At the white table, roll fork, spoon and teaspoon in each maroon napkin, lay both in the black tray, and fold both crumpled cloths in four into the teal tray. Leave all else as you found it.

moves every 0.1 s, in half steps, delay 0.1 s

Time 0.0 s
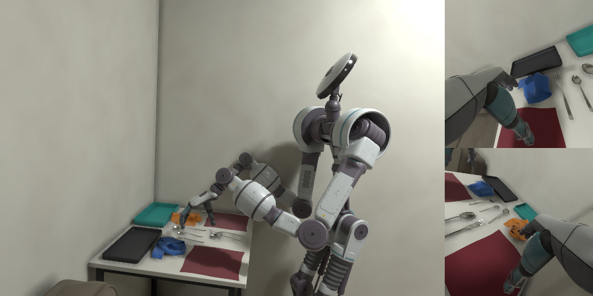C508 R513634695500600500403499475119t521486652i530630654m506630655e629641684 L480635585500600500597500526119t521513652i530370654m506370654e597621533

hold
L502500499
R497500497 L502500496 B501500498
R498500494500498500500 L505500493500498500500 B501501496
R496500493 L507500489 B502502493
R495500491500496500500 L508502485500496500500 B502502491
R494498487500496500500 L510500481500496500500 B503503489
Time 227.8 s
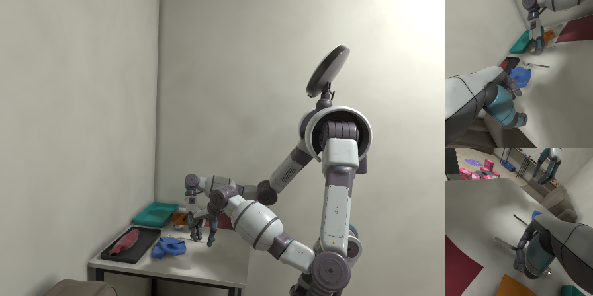C508 R469666649500600500505500400000t524546633i527568636m509555583e573621675 L489640554500600500573500432048t521476653i530408654m506407654e593623472

R500482500
R500484500
R500484500
R500482500
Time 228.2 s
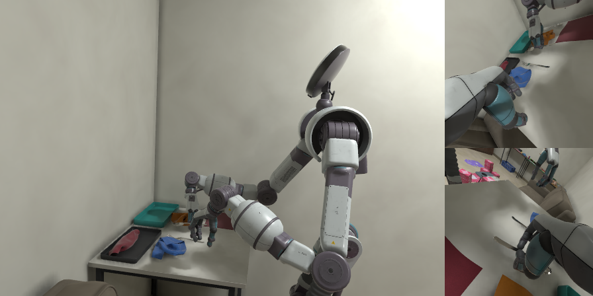C508 R469663649500600500505500400000t524546633i527568636m509555583e572621675 L489640554500600500573500432048t521476653i530408654m506407654e593623472

R500482500
R500484500
hold
R497496500
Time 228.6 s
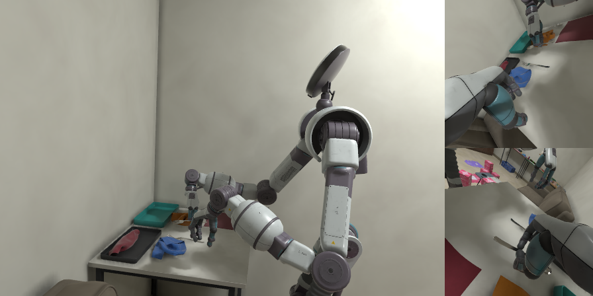C508 R469660649500600500505500400000t524546633i527568636m509555583e572620676 L489640554500600500573500432048t521476653i530408654m506407654e593623472

hold
hold
R518496500500506500500
R534490500500514500500
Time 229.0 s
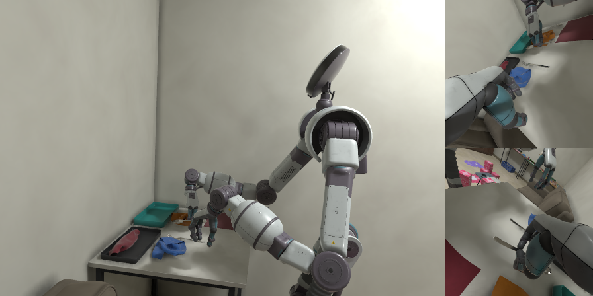C508 R470660649500600500502500400000t524546633i527568636m509555583e573621676 L489640554500600500573500432048t521476653i530408654m506407654e593623472

R551486501500522500500
R558484503500526500500
R559488505500526500500
R553490507500528500500e570532493
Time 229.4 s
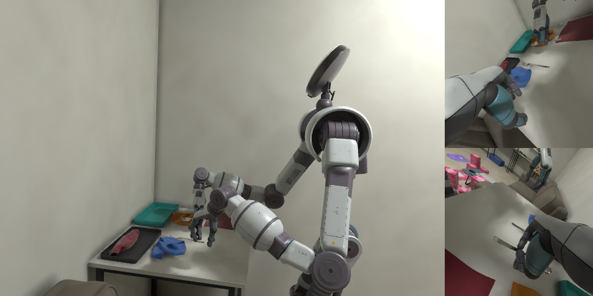C508 R481657650500600500486500401000t524546633i527568636m509555583e587627677 L489640554500600500573500432048t521476653i530408654m506407654e593623472

R543494508500528500500
R539500509499528498500
R535500510500526500500
R534500513500526500500
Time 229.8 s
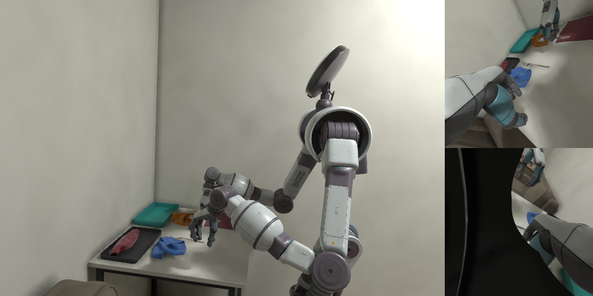C508 R490656652500600500465500406000t524546633i527568636m509555583e600632675 L489640554500600500573500432048t521476653i530408654m506407654e593624472

R533502514500526500500
R531500515500528500500
R529502515500528500500
R527502516500528500500e547512478
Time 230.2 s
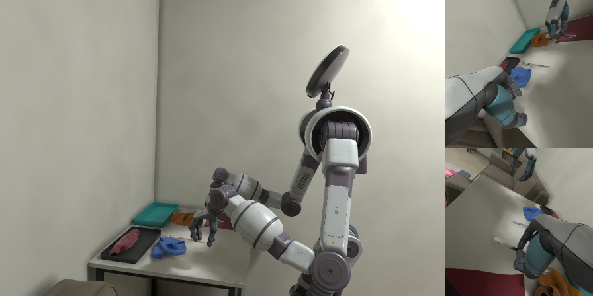C508 R495656655500600500449500414000t524546633i527568636m509555583e611635673 L489640554500600500573500432048t521476653i530408654m506407654e593624472

R526502518500526500500e546512477
R526502518500526500500
R524502519500528500500
R522502520500528500500 L500500500
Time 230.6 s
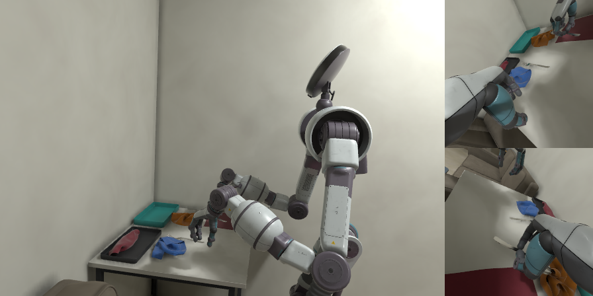C508 R501657659500600499433500426000t524546633i527568636m509555583e620638668 L489640554500600500573500432048t521476653i530408654m506407654e593624472

R521500522501528502500
R520504520503526500500
R518504521502526499500e537502497
R515502521500528500500e540496513
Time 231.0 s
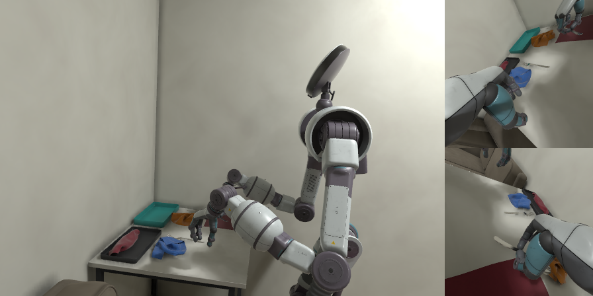C508 R505657663500600500420500440000t524546633i527568636m509555583e628639665 L489640554500600500573500432048t521476653i530408654m506407654e593623472

R517502523501528502500e539498506
R517502523501526502500
R517504523500526500500
R512502524500528500500e529498497
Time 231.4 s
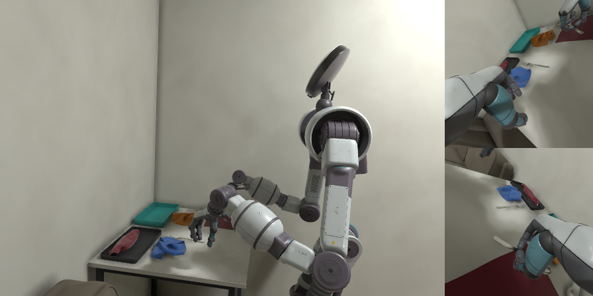C508 R508658669500600499408500460000t524546633i527568636m509555583e635639664 L489640554500600500573500432048t521476653i530408654m506407654e593624472

R512504524502528499500e536494514
R515504527503528500500e532496507
R515504527501526502500e525502484
R514504525501526502500e521504472
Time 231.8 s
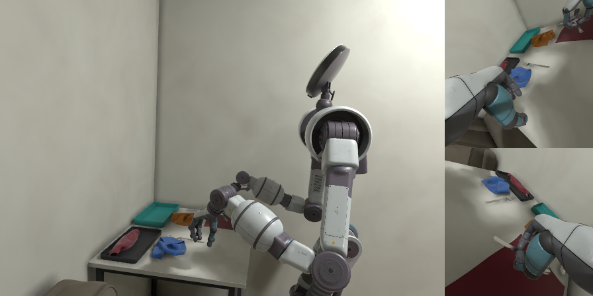C508 R511659673500600500403500476000t524546633i527568636m509555583e641638664 L489640554500600500573500432048t521476653i530408654m506407654e593624472

R512504527500528500500e522498492
R512506527500528500500e526494509
R509506529501528502500e521498503
R509506529501526502500e514502486
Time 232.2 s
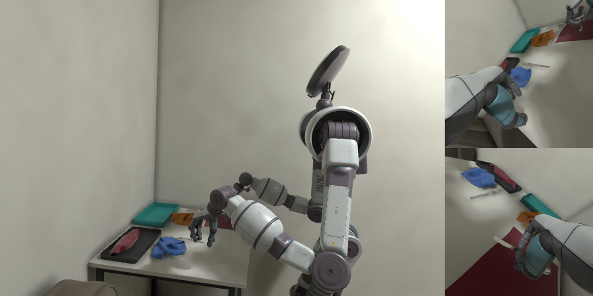C508 R514660680500600500400500499000t524546633i527568636m509555583e646638664 L489640554500600500573500432048t521476653i530408654m506407654e593624472

R509506526502526499500e513498494
R506502526502524499500e514494514
R505504522502518499500e512496511
R504506517500514500500e506500498
